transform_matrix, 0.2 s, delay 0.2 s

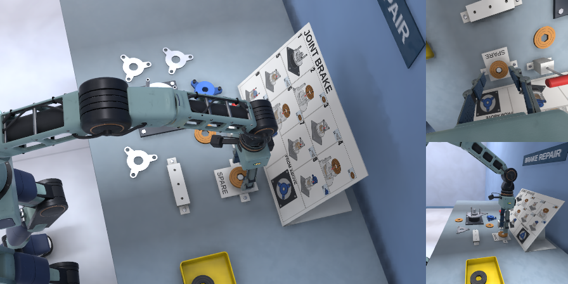R 645 -80 895, 0 0 -100, -1 100 0, 65. Base. Camera 278 -641 2384, 19 39 -90, 96 -25 9
matrix: -1.000 -0.006 0.003 0.645 -0.006 1.000 -0.004 -0.080 -0.003 -0.004 -1.000 0.895; gripper: 0.065
base: 0.000 0.000 0.000

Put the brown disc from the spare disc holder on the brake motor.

matrix: -1.000 -0.006 0.007 0.648 -0.006 1.000 -0.002 -0.077 -0.007 -0.002 -1.000 0.893
